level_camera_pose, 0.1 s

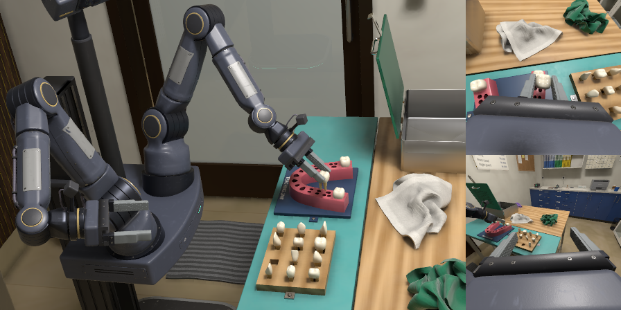R -294 864 1181, 97 17 15, 16 -7 -98, 110. L 112 1074 1597, 66 65 -36, -48 0 -88, 32. Base. Camera 1195, -6 52 85, 99 12 0
R426716545597517515516493402110 L528769649566565464452500412032 B500500500

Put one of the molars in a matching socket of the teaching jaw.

L530772651569564465454501411028
